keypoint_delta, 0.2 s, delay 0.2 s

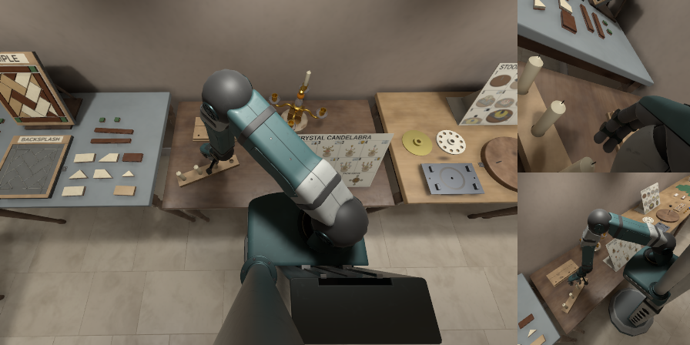R -222 862 406, 0 100 0, -74 0 67, 42, tips 15 18 124, 24 76 126, 7 75 125. Base. Head 0 69. Camera 988, 0 93 36, 100 0 0

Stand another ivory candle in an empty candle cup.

R500538499491501509510501492t500505500i500491500m500493500 B500500500 E500499
